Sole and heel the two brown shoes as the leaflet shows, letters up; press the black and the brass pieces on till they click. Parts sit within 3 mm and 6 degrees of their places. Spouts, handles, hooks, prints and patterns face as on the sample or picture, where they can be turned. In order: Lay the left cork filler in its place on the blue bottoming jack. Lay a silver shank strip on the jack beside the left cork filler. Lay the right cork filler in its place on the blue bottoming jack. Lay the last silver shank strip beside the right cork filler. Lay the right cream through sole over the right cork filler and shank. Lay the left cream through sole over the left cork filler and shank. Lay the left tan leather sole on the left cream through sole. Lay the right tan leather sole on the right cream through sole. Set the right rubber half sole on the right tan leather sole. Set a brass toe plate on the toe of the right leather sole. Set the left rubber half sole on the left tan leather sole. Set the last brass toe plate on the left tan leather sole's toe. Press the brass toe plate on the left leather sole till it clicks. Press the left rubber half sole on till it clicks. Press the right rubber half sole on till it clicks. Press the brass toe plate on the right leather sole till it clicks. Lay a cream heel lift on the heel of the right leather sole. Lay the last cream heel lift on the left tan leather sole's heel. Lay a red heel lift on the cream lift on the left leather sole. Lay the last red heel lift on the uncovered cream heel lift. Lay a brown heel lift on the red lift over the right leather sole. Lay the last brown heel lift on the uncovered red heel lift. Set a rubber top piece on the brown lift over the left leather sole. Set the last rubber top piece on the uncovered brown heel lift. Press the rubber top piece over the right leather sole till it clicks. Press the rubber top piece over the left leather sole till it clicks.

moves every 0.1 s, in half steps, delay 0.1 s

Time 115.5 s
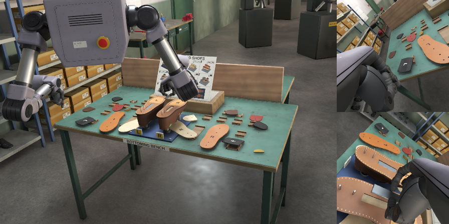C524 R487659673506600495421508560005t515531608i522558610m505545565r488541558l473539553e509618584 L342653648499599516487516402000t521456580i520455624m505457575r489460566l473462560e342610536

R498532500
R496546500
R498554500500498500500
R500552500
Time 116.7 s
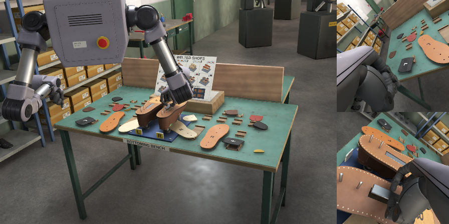C524 R486674673502600497420503560005t515531608i522558610m505545565r488541558l473539553e503620583 L342652648499599516487516402000t521456580i520455624m505457575r489460566l473462560e342610536

R504514500505500516500
R502512500506500510500
R502510498
hold
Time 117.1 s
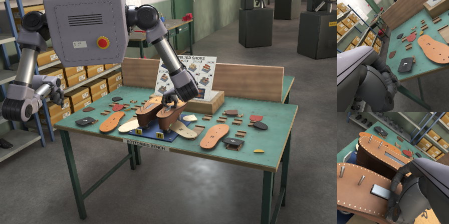C524 R487677673493600501420494559005t515531608i522558610m505545565r488541558l473539553e509617581 L342653648499599516487516402000t521456580i520455624m505457575r489460566l473462560e342610536

hold
hold
Rt501504499i500496499r500501500l500501500
Rt501501500i500499500
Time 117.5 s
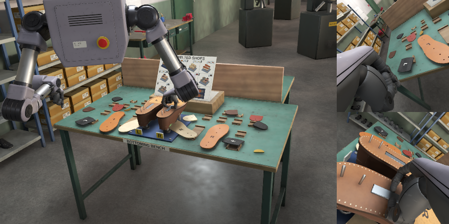C524 R487677673493600501420493559005t515531608i522558610m505545565r488541558l473539553e509617581 L342653648499599516487516402000t521456580i520455624m505457575r489460566l473462560e342610536

Rt500499500i500501500r500499500l500499500
Rr500499500l500499500
Rt500498500i500502500
Rt500496500i501506500m500499504r500499503l500500503
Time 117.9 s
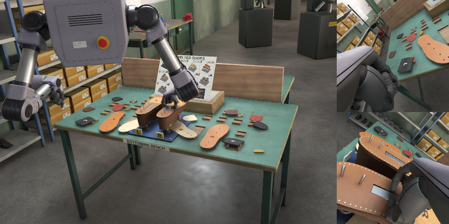C524 R487677673493600501420493559006t515530609i522559610m505545565r488541558l473538553e509617581 L342653648499599516487516402000t521456580i520455624m505457575r489460566l473462560e342610536

Rt500493501i501508500m500500506r500499506l500499505
Rt500495500m500500506
Rt500498500m500500505r500500505l500499504
hold
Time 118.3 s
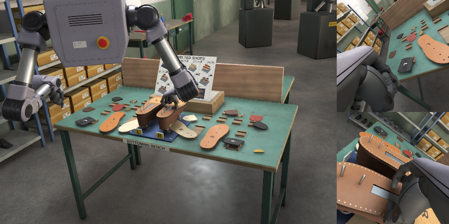C524 R487677673493600501420493559016t515525609i523567610m505544572r489540564l473537558e509617581 L342653648499599516487516402000t521456580i520455624m505457575r489460566l473462560e342610536

Rm500499502r500500502
R504496498
R508494494m500500501
R510496494
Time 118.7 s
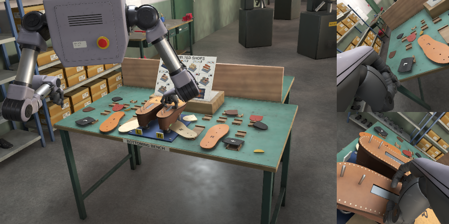C524 R488677673493600501420493559015t515525609i523567610m505543574r489540566l473537559e510617581 L342653648499599516487516402000t521456580i520455624m505457575r489460566l473462560e342610536

R510500494
hold
R500500500
R488500505
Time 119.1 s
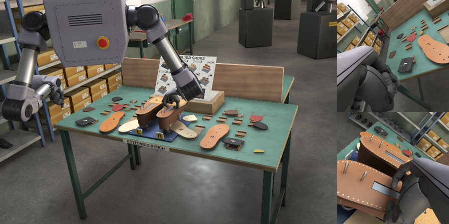C524 R489676672493600501420493559015t515525609i523567610m505544574r489540566l473537559e512616580 L342653648499599516487516402000t521456580i520455624m505457575r489460566l473462560e342610536

R480500509
R477500511
R484500509
R492500506
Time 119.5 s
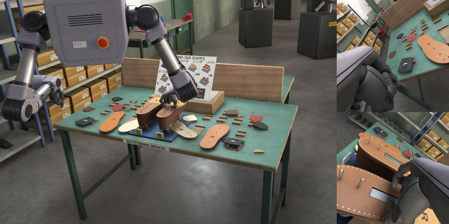C524 R485676674493600501420493559015t515525609i523567610m505544574r489540566l473537559e508618581 L342653648499599516487516402000t521456580i520455624m505457575r489460566l473462560e342610536

R498498502
R500492500
R502482500
R510476504
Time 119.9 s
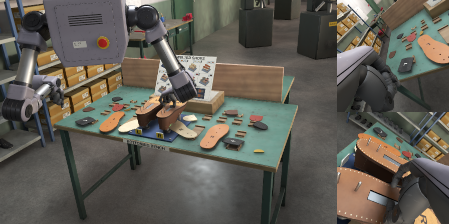C524 R485674675493600501420493559015t515525609i523567610m505544574r489540566l473537559e508618582 L342653648499599516487516402000t521456580i520455624m505457575r489460566l473462560e342610536

R518472511
R523466517
R525466519
R523472517
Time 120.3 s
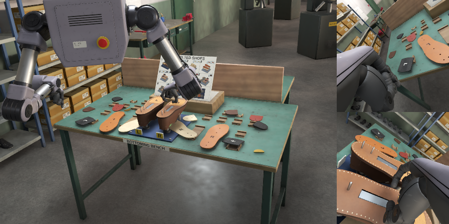C524 R489669677493600501420493559015t515525609i523567610m505544574r489540566l473537559e512616583 L342653648499599516487516402000t521456580i520455624m505457575r489460566l473462560e342610536

R519478513
R510488506
hold
hold
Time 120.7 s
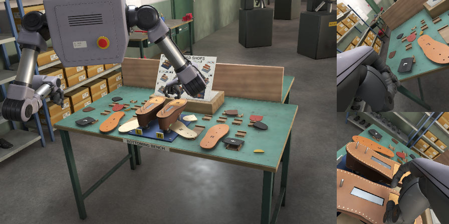C524 R492665679493600501420493559015t515525609i523567610m505544574r489540566l473537559e518613586 L342653648499599516487516402000t521456580i520455624m505457575r489460566l473462560e342610536

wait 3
Rt500500501i500502502m500500501
Rt500494508i501509510m500501512
Rt499481515i502523516m500510532
Rt500470514i503531512m500539547
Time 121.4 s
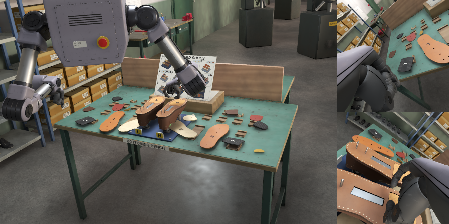C524 R492665679493600501420493559018t515524611i523570614m505543577r489540566l473537559e518613586 L342653648499599516487516402000t521456580i520455624m505457575r489460566l473462560e342610536

Rt500470506i502527504m500559538
Ri501513499m500545518
Rt500491498i501506499m500526502
Rm500511499
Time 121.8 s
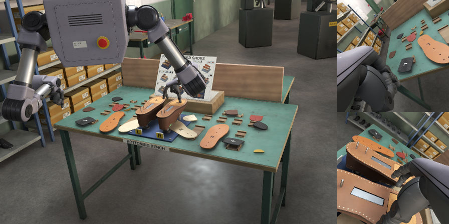C524 R492665679493600501420493559093t515491624i526603625m505595626r489540566l473537559e518613586 L342653648499599516487516402000t521456580i520455624m505457575r489460566l473462560e342610536

hold
R502500498500498500500t500507501i500496501m500496500
R506502492500490500500t500511501i499494500m500489500
R511502486502480498500t500511501i499492500m500488500
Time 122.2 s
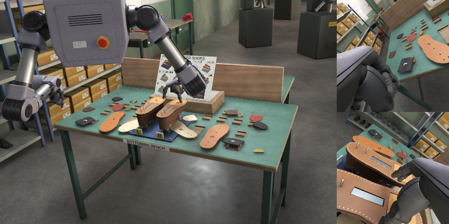C524 R492665679493600501420493559096t515489623i526603625m505604625r489540566l473537559e518613586 L342653648499599516487516402000t521456580i520455624m505457575r489460566l473462560e342610536

R517502479504468496500t500510500i499492499m500489500
R521502471504458496500t500510500i499492499m500490500
R525502467506450496500t500506500i499491500m500495500
R528504463508444498500t500506500i500495500m500495500
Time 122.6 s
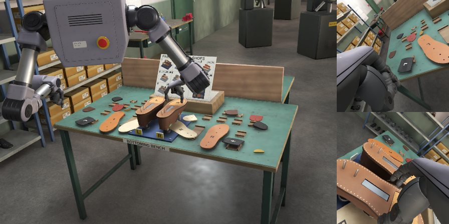C524 R495665675495600502408494540072t515503624i525592625m505589625r489540566l473537559e523610587 L342653648499599516487516402000t521456580i520455624m505457575r489460566l473462560e342610536

R530506461508442498500t500505500i499494500m500496500
R530508461508440498500t500505500i500498500m500497500
R530512461508440498500t500500501m500499500
R530524461508442500500t500501500i500499500m500499500
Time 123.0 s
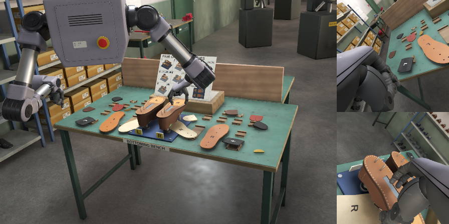C524 R501667667494600507400495497059t515510624i524584625m505584625r489540566l473537559e528606588 L342653648499599516487516402000t521456580i520455624m505457575r489460566l473462560e342610536

R530546463506444500500
R525566467506450500500
R517576477504464500500
R511574484502476500500
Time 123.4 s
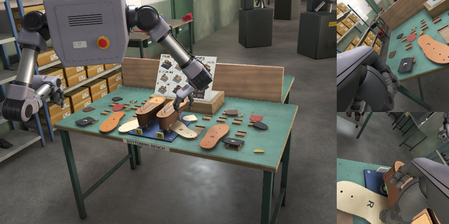C524 R508678658490599510411495454057t515511624i524583625m505583625r489540566l473537559e521611593 L342653648499599516487516402000t521456580i520455624m505457575r489460566l473462560e342610536

R504558492502486500500
R504542494502492498500
R504522496
hold
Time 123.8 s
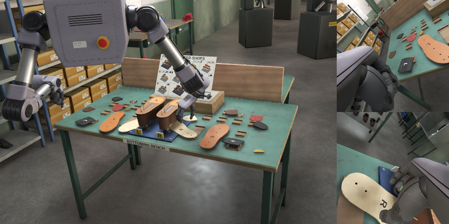C524 R509689656489599510416496446057t515511624i524583625m505583625r489540566l473537559e516614596 L342653648499599516487516402000t521456580i520455624m505457575r489460566l473462560e342610536

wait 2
Rt500499500
Rt500496501i501504501m500493498
Rt500489501i501512501m500474485
Rt500482499i502516500m500464466
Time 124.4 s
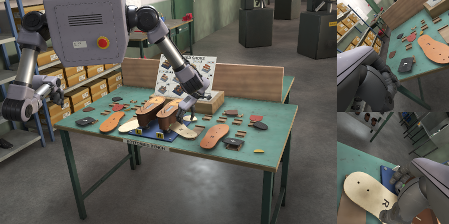C524 R509689656489599510416496446058t515510625i524584626m505581625r489540566l473537559e515614596 L342653648499599516487516402000t521456580i520455624m505457575r489460566l473462560e342610536

Rt500482498i501515499m500472459
Rt500487498i501510498m500486465
Rm500496482
Rm500499492
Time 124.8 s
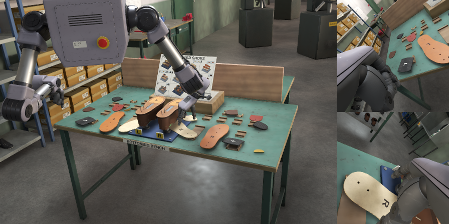C524 R509689656489599510416496446070t515489623i526603625m505544579r489540566l473537559e515614596 L342653648499599516487516402000t521456580i520455624m505457575r489460566l473462560e342610536

hold
R500496500500502500500t500502501i500500499
R500484500498512500500t500505502i500498500
R500472498498524498500t500509501
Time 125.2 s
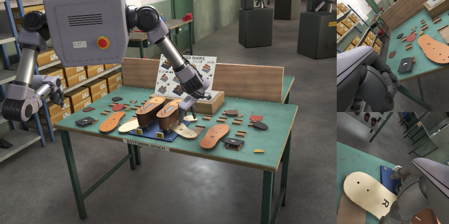C524 R509689656489599510415496447067t515489623i525599627m505544574r489540566l473537559e517613594 L342653648499599516487516402000t521456580i520455624m505457575r489460566l473462560e342610536

R502456494498536498500t500505501i500501499
R500446492496548498500t500505500i500503498
R502440492494558500500t500504500
R500442494494562500500t500502500i501506498
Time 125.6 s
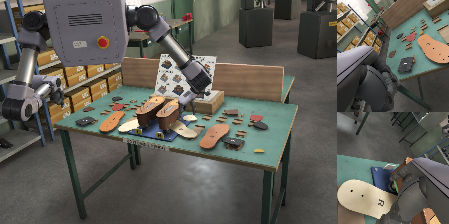C524 R510680655494599510405497470058t515496625i525594628m505544574r489540566l473537559e526607586 L342653648499599516486516402000t521456580i520455624m505457575r489460566l473462560e342610536

R500450492494564500500t500510501i500496500m500500498r500500499l500501499
R498464492496564502500t500501500i501507498m500499500r500500501l500500501
R498478492496564502500i501505498l500500501
R500490494496564502500t500496499i501508497m500500501r500500501l500500501
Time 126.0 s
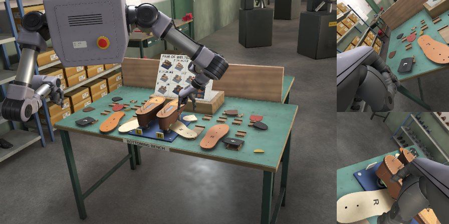C524 R510669653499600506403498522050t515502625i525592628m505543574r489540566l473537559e544587574 L342653648499599516486516402000t521456580i520455624m505457575r489460566l473462560e342610536

R500498494496566504500
R500504492496564504500t500493500
R500510492496564504500t500494500
R500514494496564504500
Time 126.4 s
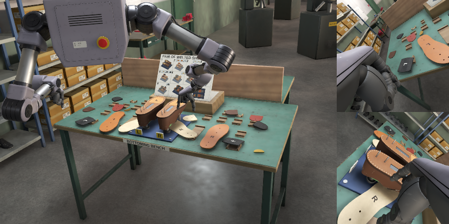C524 R510669652499600503421498561056t515498625i525594628m505544574r489540566l473538560e545582568 L342653648499599516487516402000t521456580i520455624m505457575r489460566l473462560e342610536

R502520492496564504500
R502524492496566504500
R502528492498566504500
R502530492498566504500
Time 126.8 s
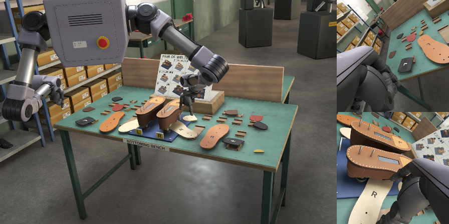C524 R510672650496600500458499591060t515494624i525594628m505544574r489540566l473538560e535591556 L342653648499599516487516402000t521456580i520455624m505457575r489460566l473462560e342610536

R502532490498566504500
R502532492500566504500
R502532492500564504500
R502532490500564504500
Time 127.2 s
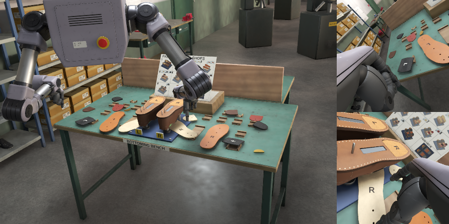C524 R510679648491600502511499599060t515494624i525594628m505544574r489540566l473538560e512604546 L342653648499599516487516402000t521456580i520455624m505457575r489460566l473462560e342610536

R502530490500564504500
R500530490502566506500
R500530492502566506500
R500530490502562504500
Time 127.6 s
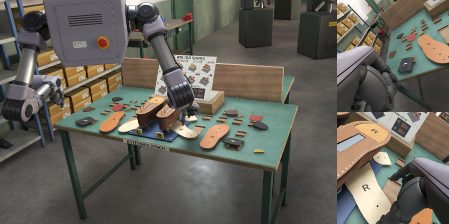C524 R511685647489599506551500586060t515494624i525594628m505544574r489540566l473538560e500610545 L342653648499599516487516402000t521456580i520455624m505457575r489460566l473462560e342610536

R500526492504556502500
R500522494504548502500
R500518494502538502500
R500512496502526502500
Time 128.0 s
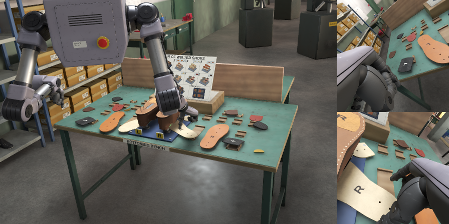C524 R511691645490599513582500558060t515494624i525594628m505544574r489540566l473538560e488615548 L342653648499599516487516402000t521456580i520455624m505457575r489460566l473462560e342610536

hold
R502502500500504500500
R502500500
hold
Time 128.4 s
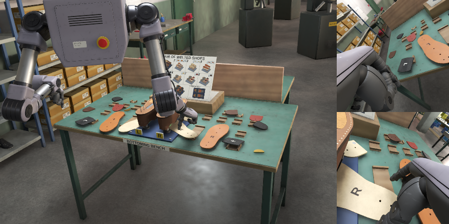C524 R511692645491598515588501547060t515494624i525594628m505544574r489540566l473538560e486616549 L342653648499599516487516402000t521456580i520455624m505457575r489460566l473462560e342610536

R498502500
R496512504
R496524510
R493534514
